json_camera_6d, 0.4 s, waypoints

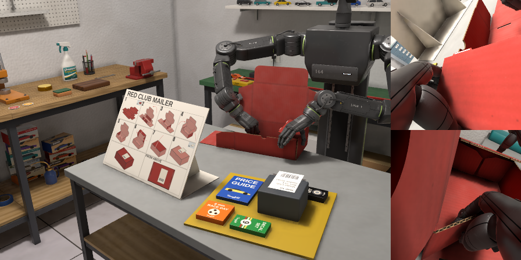R 247 18 1667, 26 77 58, 72 24 -65, 0, tips -3 46 98, 17 34 100, 6 46 105, -9 36 47, -18 36 42. L 361 51 1469, -6 94 34, 97 -2 24, 81, tips 13 7 103, 18 -87 104, 3 -90 105, -10 -89 102, -23 -88 86. Base. Camera 645, -4 -93 -36
{"right": {"position": [0.247, 0.018, 1.667], "rotation": [0.638, -0.590, 0.494, 0.724, 0.241, -0.646], "gripper": 0.000, "thumb": [-0.003, 0.046, 0.098], "index": [0.017, 0.034, 0.100], "middle": [0.006, 0.046, 0.105], "ring": [-0.009, 0.036, 0.047], "little": [-0.018, 0.036, 0.042]}, "left": {"position": [0.361, 0.051, 1.469], "rotation": [-0.229, -0.342, 0.911, 0.972, -0.023, 0.236], "gripper": 0.081, "thumb": [0.013, 0.007, 0.103], "index": [0.018, -0.087, 0.104], "middle": [0.003, -0.090, 0.105], "ring": [-0.010, -0.089, 0.102], "little": [-0.023, -0.088, 0.086]}, "base": [0.000, 0.000, 0.000]}

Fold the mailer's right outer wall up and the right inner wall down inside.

{"right": {"position": [0.248, 0.021, 1.668], "rotation": [0.638, -0.593, 0.492, 0.723, 0.239, -0.649], "gripper": 0.000, "thumb": [0.018, 0.074, 0.079], "index": [0.015, 0.025, 0.094], "middle": [0.003, 0.027, 0.092], "ring": [-0.009, 0.036, 0.047], "little": [-0.018, 0.035, 0.043]}, "left": {"position": [0.360, 0.051, 1.470], "rotation": [-0.226, -0.340, 0.913, 0.972, -0.020, 0.233], "gripper": 0.078, "thumb": [0.014, 0.006, 0.103], "index": [0.018, -0.079, 0.106], "middle": [0.003, -0.090, 0.105], "ring": [-0.010, -0.089, 0.102], "little": [-0.023, -0.087, 0.086]}, "base": [0.000, 0.000, 0.000]}
